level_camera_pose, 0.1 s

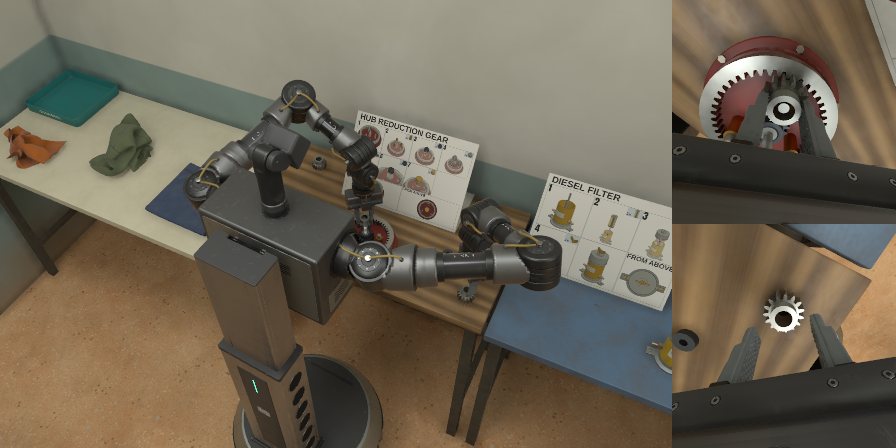R 300 1491 1069, 1 100 0, 14 0 -99, 54. L 3 1482 1332, 0 100 0, 98 0 21, 33. Base. Camera 1565, -5 75 66, 100 6 0
R575873517501600500514500401054 L501870583500600500598500521033 B500500500

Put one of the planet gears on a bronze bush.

L501872583500600500598500521000
